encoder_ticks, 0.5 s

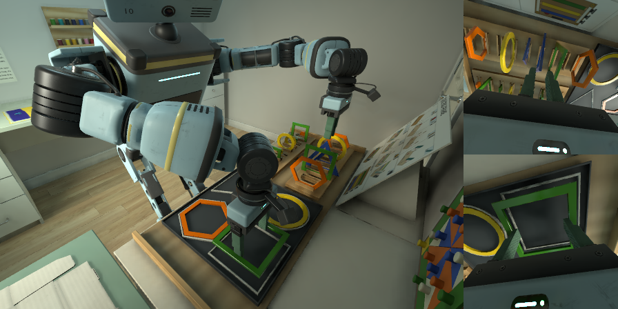R joints 127 25 -117 73 -76 70 42, 616 -191 848, 2 0 -100, 2 -100 0, 83. L joints 128 29 -97 70 98 -90 41, 624 208 960, 0 0 -100, 0 -100 0, 20. Torso joints 386. Base. Camera 790 -460 1253, -56 65 -51, 76 65 -1
3494,2335,720,2874,1186,2845,2530,83,3501,2376,943,2843,3168,1024,2509,20,386,0,0,2048

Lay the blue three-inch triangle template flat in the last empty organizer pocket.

3470,2337,720,2845,1185,2835,2506,88,3472,2385,940,2861,3149,1050,2518,20,386,0,0,2048
